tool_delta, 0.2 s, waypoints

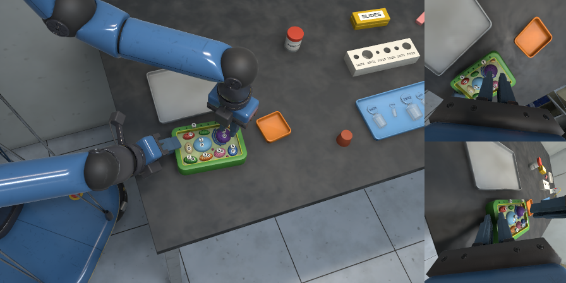R -57 967 475, 56 63 54, 67 -73 15, 16. L 73 931 507, 0 100 0, 84 0 -54, 15. Camera 1004, 3 89 45, 100 -4 0

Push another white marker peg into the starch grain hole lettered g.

R498491505503500501498 L523476507500500500500
